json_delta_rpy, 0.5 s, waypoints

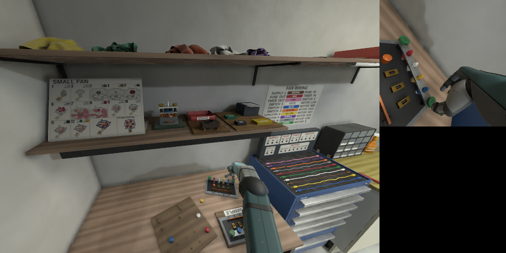R 803 -206 101, 2 -27 -96, 100 7 0, 20, tips 14 22 125, 15 71 125, 7 44 74. Base. Camera 32 169 872, 92 -4 -39, -4 -100 0

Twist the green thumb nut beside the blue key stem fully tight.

{"arm": {"position": {"x": -3.2, "y": -11.1, "z": -35.3}, "rotation": {"roll": -2.5, "pitch": 0.2, "yaw": 2.0}, "thumb": {"thumb_x": 0.2, "thumb_y": 0.1, "thumb_z": 0.0}, "index": {"index_x": -0.1, "index_y": -0.3, "index_z": 0.0}, "middle": {"middle_x": 0.0, "middle_y": 0.1, "middle_z": 0.2}}}
